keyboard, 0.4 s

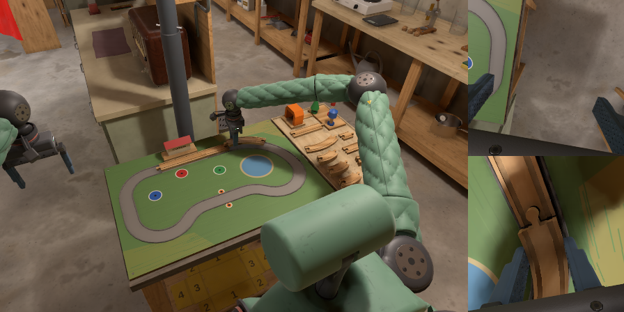R -17 916 1091, 0 100 0, -29 0 96, 39. L -506 603 582, 0 100 0, -91 0 -42, 110. Base. Camera 965, -1 68 73, 100 2 0

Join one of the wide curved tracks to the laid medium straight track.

R> f2 s1 x15
